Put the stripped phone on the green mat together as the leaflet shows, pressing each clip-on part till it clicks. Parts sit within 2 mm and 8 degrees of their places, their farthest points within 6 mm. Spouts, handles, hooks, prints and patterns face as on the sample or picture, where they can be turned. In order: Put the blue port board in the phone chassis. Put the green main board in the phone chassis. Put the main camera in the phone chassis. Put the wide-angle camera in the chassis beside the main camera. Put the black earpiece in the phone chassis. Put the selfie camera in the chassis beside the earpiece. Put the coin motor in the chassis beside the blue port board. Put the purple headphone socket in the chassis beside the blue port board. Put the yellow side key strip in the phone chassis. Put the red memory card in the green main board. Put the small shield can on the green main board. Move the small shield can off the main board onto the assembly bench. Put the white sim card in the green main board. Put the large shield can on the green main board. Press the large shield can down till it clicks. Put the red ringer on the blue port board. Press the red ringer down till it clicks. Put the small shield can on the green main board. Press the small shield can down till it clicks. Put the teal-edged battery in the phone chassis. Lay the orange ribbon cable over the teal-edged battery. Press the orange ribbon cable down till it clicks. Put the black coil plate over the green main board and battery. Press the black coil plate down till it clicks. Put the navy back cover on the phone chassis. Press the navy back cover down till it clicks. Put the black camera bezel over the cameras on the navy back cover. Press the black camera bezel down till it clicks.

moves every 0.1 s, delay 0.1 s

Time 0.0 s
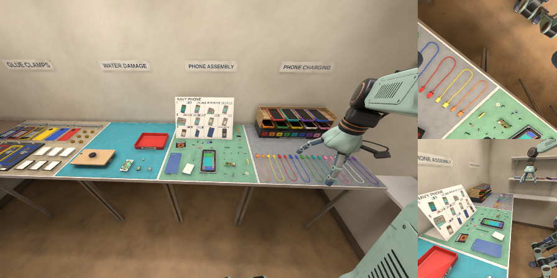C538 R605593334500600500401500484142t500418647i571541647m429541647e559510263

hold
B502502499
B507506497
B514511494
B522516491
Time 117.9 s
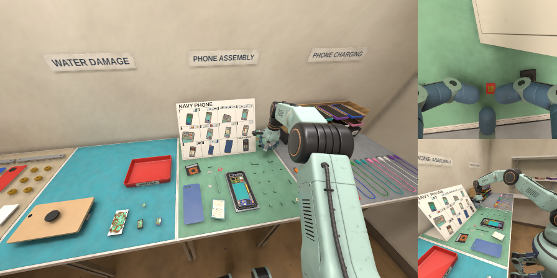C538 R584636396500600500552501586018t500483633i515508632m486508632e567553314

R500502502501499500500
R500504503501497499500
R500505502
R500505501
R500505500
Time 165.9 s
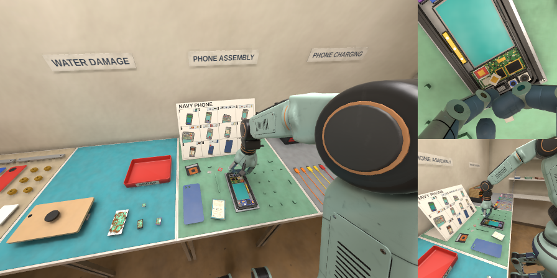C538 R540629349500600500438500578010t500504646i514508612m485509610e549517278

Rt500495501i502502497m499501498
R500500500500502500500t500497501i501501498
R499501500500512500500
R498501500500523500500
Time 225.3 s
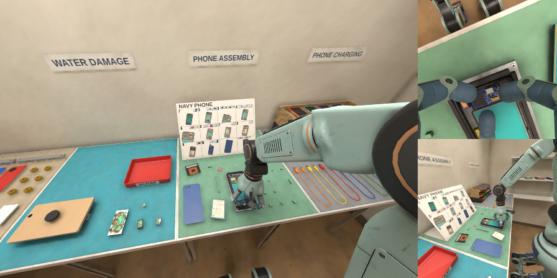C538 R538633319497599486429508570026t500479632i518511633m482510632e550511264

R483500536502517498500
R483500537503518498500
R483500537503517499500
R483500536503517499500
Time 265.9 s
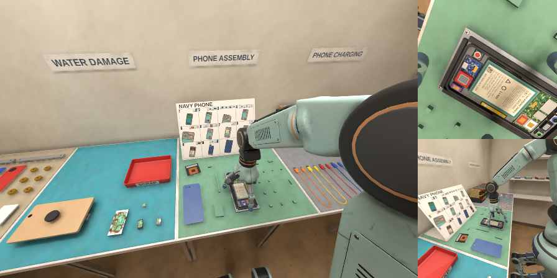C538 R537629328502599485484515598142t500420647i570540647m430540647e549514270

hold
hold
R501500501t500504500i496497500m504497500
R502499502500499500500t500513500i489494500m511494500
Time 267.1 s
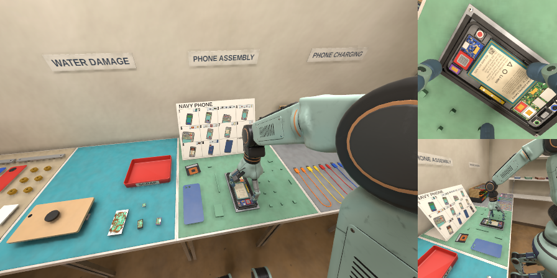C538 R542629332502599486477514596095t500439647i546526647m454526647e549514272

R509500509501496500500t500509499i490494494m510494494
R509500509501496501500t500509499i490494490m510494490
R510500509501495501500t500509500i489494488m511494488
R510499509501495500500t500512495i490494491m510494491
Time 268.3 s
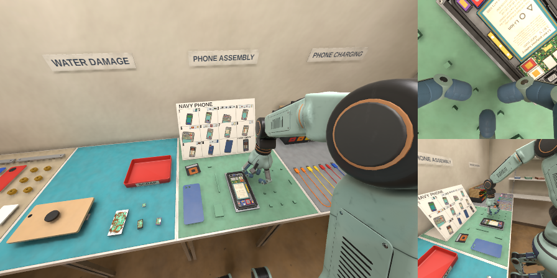C538 R556628345501599490457510590027t500476632i517510633m482510633e553518279

R509500508501496500500t500504499i497498498m504498498
R508500508501496500500t500509495i488493492m513493492
R507500507501496500500t500503499i496498498m505497498
R507500506500497501500t500500501i504502502m497502502
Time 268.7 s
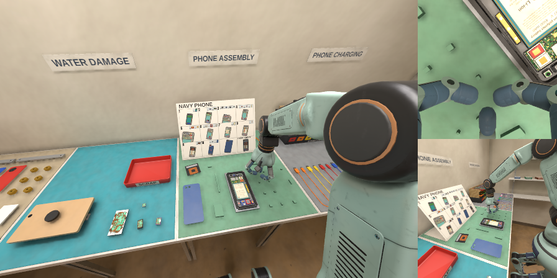C538 R559628348501600491451508587010t500484630i510506628m491506628e554519281

R506500505500497501500t500497503
R505500505i505503503m494503503
R504500504501498500500
R503500503
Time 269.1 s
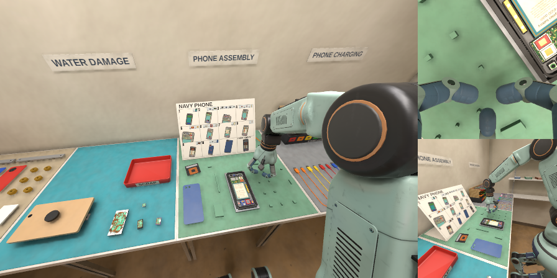C538 R562628350501600491448508585022t500481632i516509632m484510633e555520282

hold
hold
hold
B504498500
B516493500
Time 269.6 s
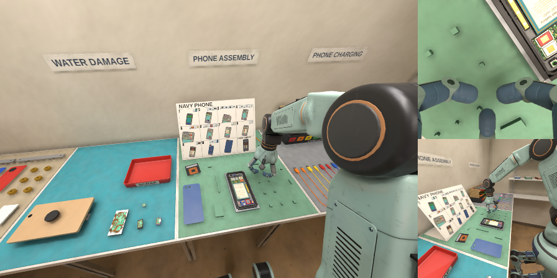C538 R562628351501600492448507585023t500481633i516510632m483510633e555520283

B530487500
B539483500
R501501503 B539483500
B531486500
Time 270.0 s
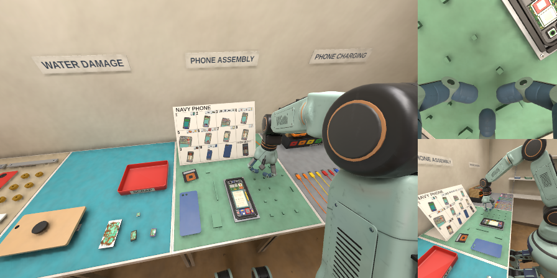C538 R562628350501600492448508585023t500481633i516510632m483510633e555520284

B516493500
hold
hold
hold
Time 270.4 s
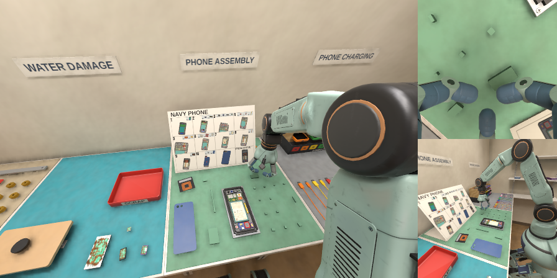C538 R562628351501600492448508585023t500481633i516510632m483510633e555520282

hold
hold
hold
R507500502501496500500
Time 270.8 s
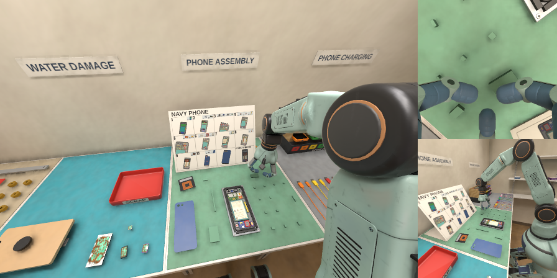C538 R562628350501600492448508585023t500481633i516510632m483510633e555520282

R515500504501491501500
R523499506502487501500
R528499507503485501500
R530499508503484501500
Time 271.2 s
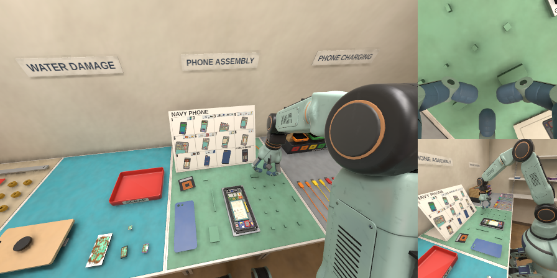C538 R569628353501600494436505577023t500481633i516510632m483510633e557520283

R530499510503483501500
R529500516503483501500
R526500523503484501500
R514500535502489500500
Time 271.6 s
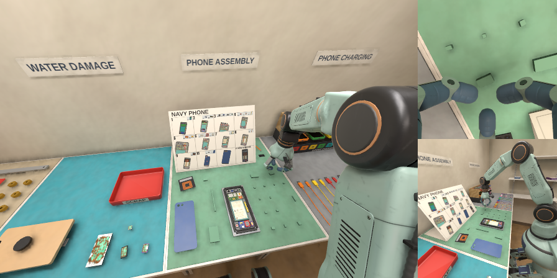C538 R581628357500600498421501561023t500481633i516510632m483510633e561522285

R502500545501495499500
R495500549
R492500549
R492500549
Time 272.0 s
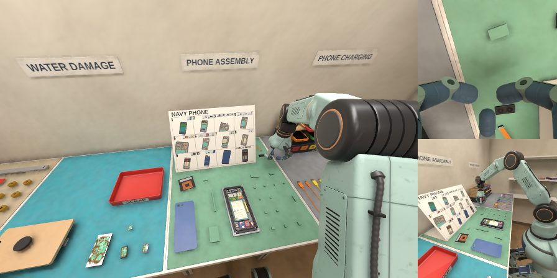C538 R583627378500600499415500552023t500481633i516510632m483510633e564535301

R491502548
R487505546
R484510542
R488517528
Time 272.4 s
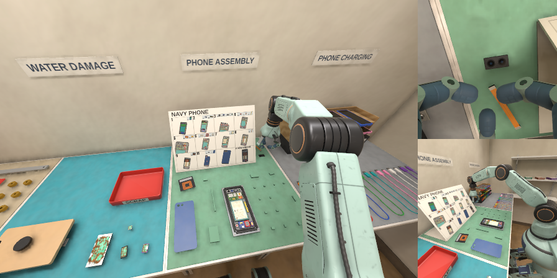C538 R578629398500600499415501552023t500481633i516510632m483510633e564555315

R493521513
R498513504
hold
hold
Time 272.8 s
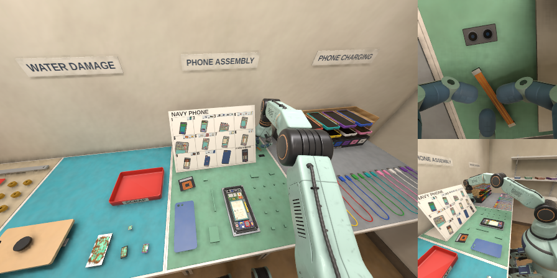C538 R575636403500600499415501552023t500481633i516510632m483510633e564560318

hold
R501499506
R501499511501500501500
R501501508
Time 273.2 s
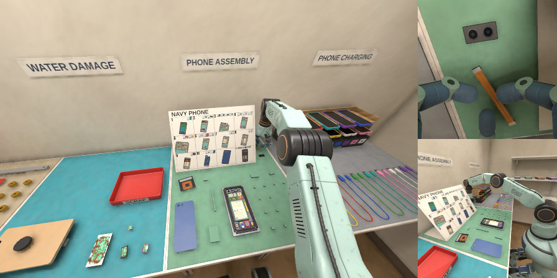C538 R576635405500600500415500552023t500481633i516510632m483510633e564562319

hold
hold
hold
hold
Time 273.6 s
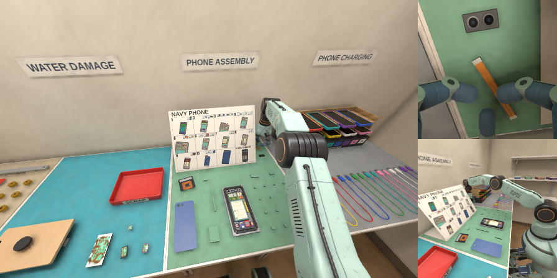C538 R576635406499600501415499552023t500481633i516510632m483510633e565565320

R499501500
R498502499499500500500
R497504499499500499500
R498505500
R499505500
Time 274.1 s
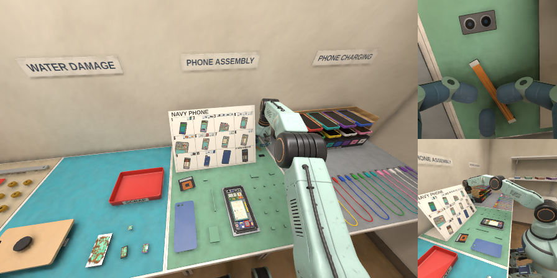C538 R575637406500600500415500552023t500481633i516510632m483510633e564565320

R500505500
R500505500
R500505500
R500505500
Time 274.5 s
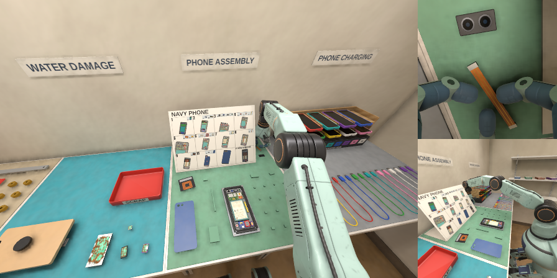C538 R575639406500600500415500552023t500481633i516510632m483510633e564566321

R500503500
R500502500
hold
hold
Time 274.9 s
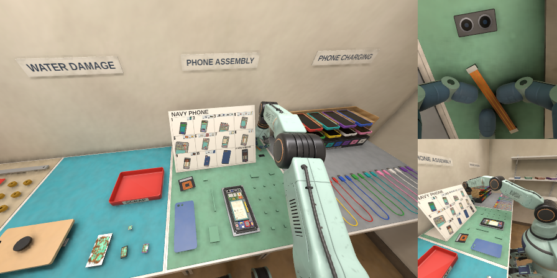C538 R575640406500600500415500552023t500481633i516510632m483510633e564566321

hold
Rt500506500i496498500m505497500
hold
Ri496497500
Rt500504500i496497500m505497500
Rt500499500i499499500m501499500
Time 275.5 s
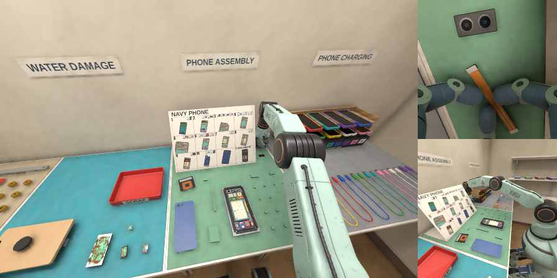C538 R575640406500600500415500552013t500486633i513508633m487507633e564566321

Rt500502499i497498498m504498498
Ri497499498
Rt500503499i497499498
Rm502499499
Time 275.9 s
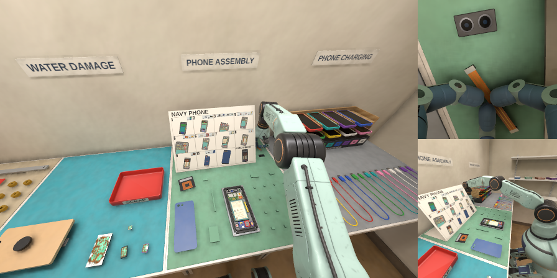C538 R575640406500600500415500552007t500488632i510506632m491505632e564566321

Ri498499499
Rm502499499
Ri497498499
hold
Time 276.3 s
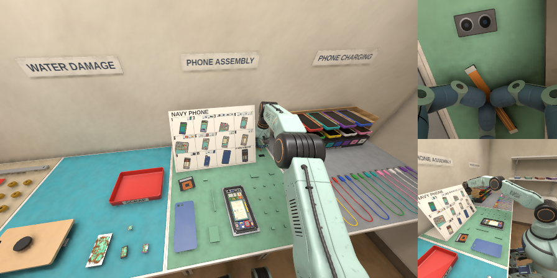C538 R575640406500600500415500552006t500489632i510506632m491504632e564566321

hold
R500497500t500501500
R500492500
R500484500
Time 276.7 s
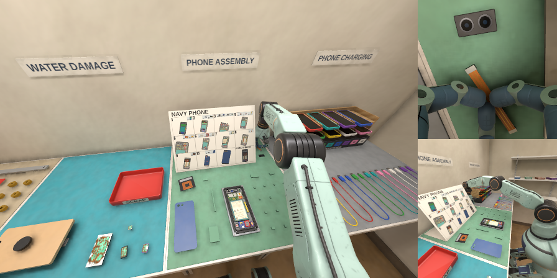C538 R575639406500600500415500552005t500489632i510506632m491504632e564565320

R502477497
R509474486
R516477472
R516485460
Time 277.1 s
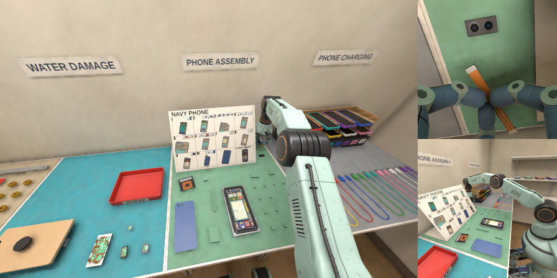C538 R577631404500600500415500552005t500489632i510506632m491504632e565559318

R512494453
R509498450
R507500450
R508500449
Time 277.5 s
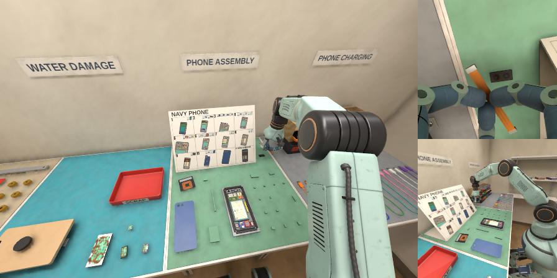C538 R583627382500600501415500552005t500489632i510506632m491504632e564534299

R507500449
R501500450499501500500
R492501452499503500500
R479501457499505500500
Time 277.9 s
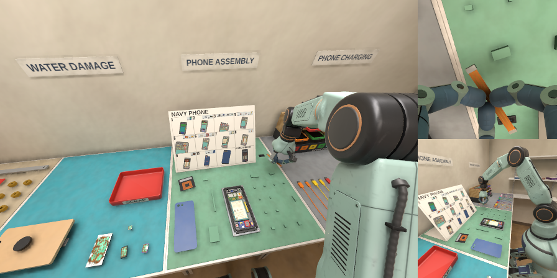C538 R584627360500600501415500553005t500489632i510506632m491504632e562522285

R468501462499506500500
R463501465499506500500
R462501467499507501500
R462501467499507501500
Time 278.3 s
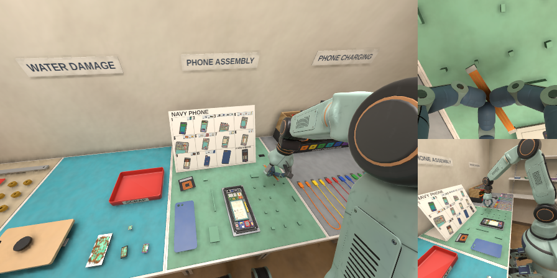C538 R573627345500600501420500560005t500489632i510506632m491504632e557516275

R461501467499507500500
R461501467499507500500
R462501468499507501500
R462501468500507501500
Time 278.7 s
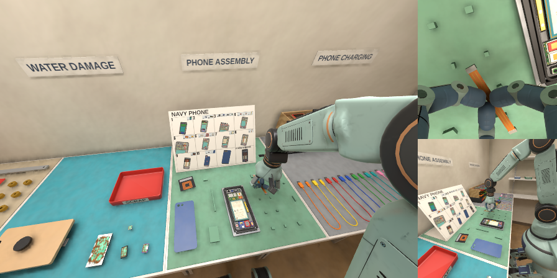C538 R554628329501600500428500569005t500489632i510506632m491504632e552510260

R462501468500507501500
R462502468499507501500
R465505470499506501500
R473512477500504501500
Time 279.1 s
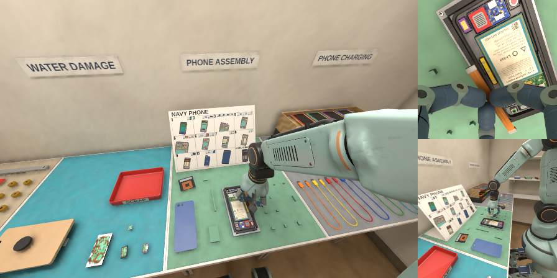C538 R537629315500600500435500576005t500489632i510506632m491504632e552508251

R483517486500503501500
R493512494
R498504499
R500500500499500500500
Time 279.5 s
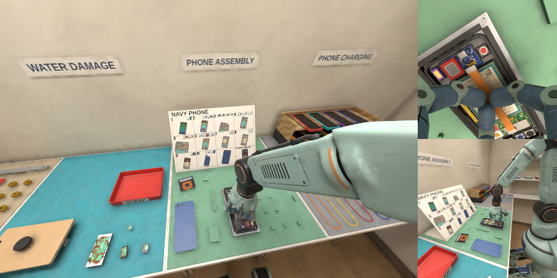C538 R531634310500600500438499579005t500489632i510506632m491504632e552508253

hold
hold
hold
hold
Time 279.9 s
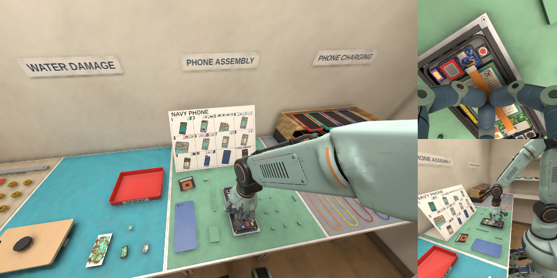C538 R531634310500600500438500579005t500489632i510506632m491504632e551508253

R500501501500499500500
R501503502499498500500
R501504502
R500504501
R500504500
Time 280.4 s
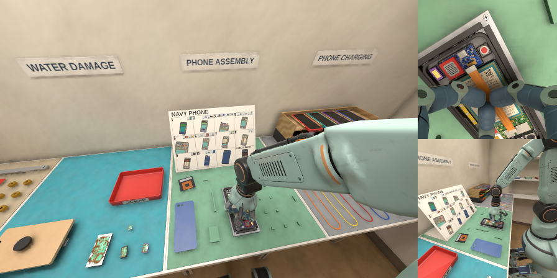C538 R531635310500600499437501577005t500489632i510506632m491504632e551509255

R500503500
R500502500
hold
hold
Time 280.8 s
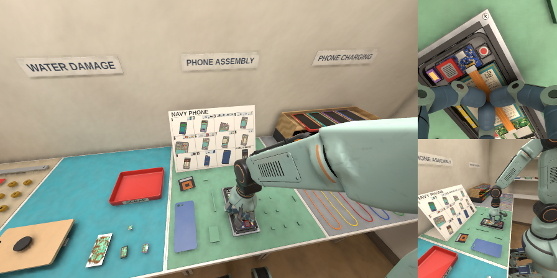C538 R531636310500600499437501578005t500489632i510506632m491504632e550509256

hold
Rt500501499
Rt500500499i499499500m500501500
Rt500498500i501500500m498502500
Rt500498501m498502501
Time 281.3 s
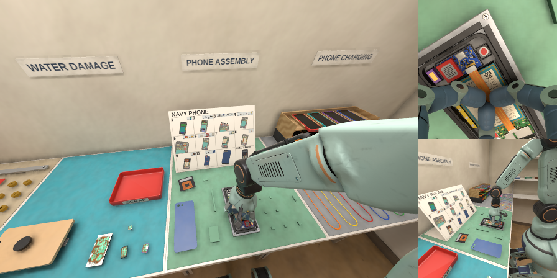C538 R531636310500600499437501578006t500489632i510506632m491504632e550509256

Rt500498501m497503501
Ri501501501
R500501500m499501500
R500502500
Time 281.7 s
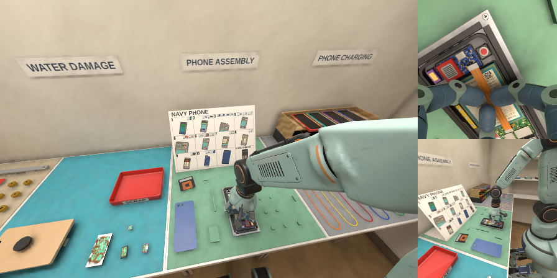C538 R531637310500600499437501578010t500487632i511506633m489507633e550509256

hold
hold
hold
Rt500494500i505503499m495503500
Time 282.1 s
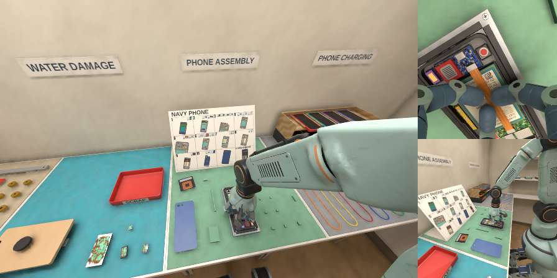C538 R531637310500600499437501578010t500487632i511507633m489507632e550509256

hold
Ri505502500
hold
hold
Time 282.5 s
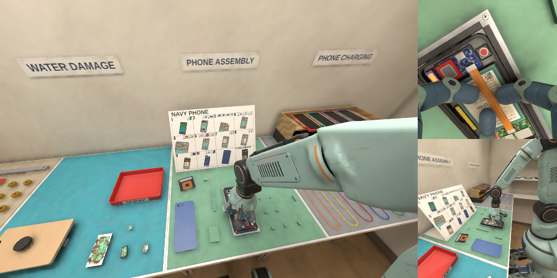C538 R531637310500600499437501578021t500481632i516509632m484509632e550509256

hold
R500498500
R500496500
R499494500
R499493500
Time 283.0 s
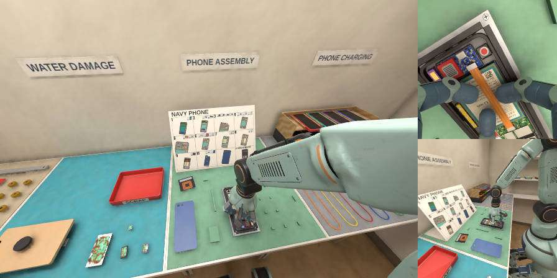C538 R531636310500600499437501578022t500481632i516509633m484510632e551509256

R500495500
hold
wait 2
R499501502t500505500i495498500m504498500
R498502504501499500500
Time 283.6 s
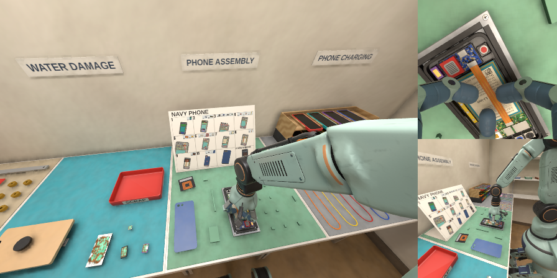C538 R531634310500600499437501578022t500481632i516509633m484510632e551509255

R498503505t500505500i495498500m504498500
R498503505t500504500i495497500m504497500
Rt500504500i496497500m504497500
Rt500504500i496497500m504497500
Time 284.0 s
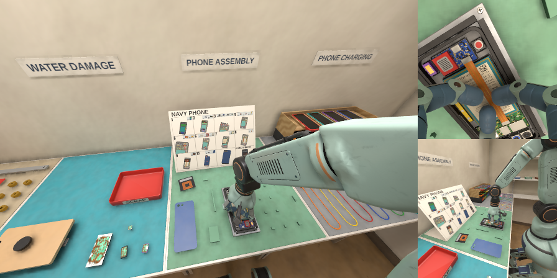C538 R530635312500600500436500577011t500487632i511507633m488507632e550509256

R500501500t500504500i495497500m504498500
Rt500504500i495497500m504498500
Rt500505500m504498500
R500501499501501500500t500501499i498499498m501499499
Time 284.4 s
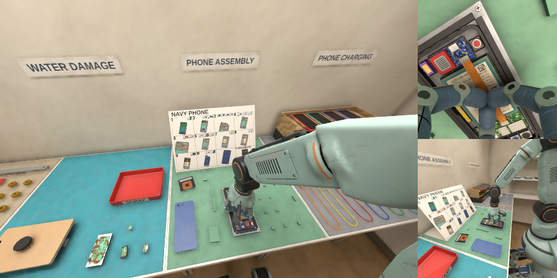C538 R530636312500600500436500577000t500492633i506504634m492504633e550509257

R500503499t500503498i495497496m504498497
R500504500
R500504500i495497497
R500504500t500508495i489494492m510494493
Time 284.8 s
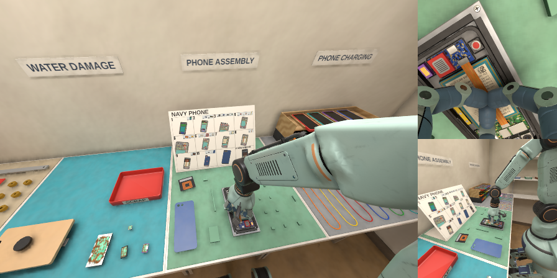C538 R530637312500600501437499578000t500492633i506503633m493504633e550509257

R500505500t500518486i477487477m523487478
R500506500t500526475i469482458m531482460
R501507500t500526474i469482456m531483458
hold
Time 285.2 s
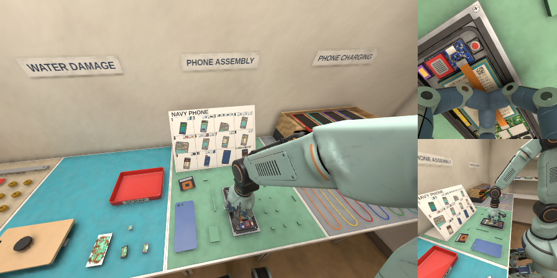C538 R530637312500600501437499578000t500494631i505503632m494503631e550509258

Ri469482457
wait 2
R500508500
R500510500
R501511500
R501512500
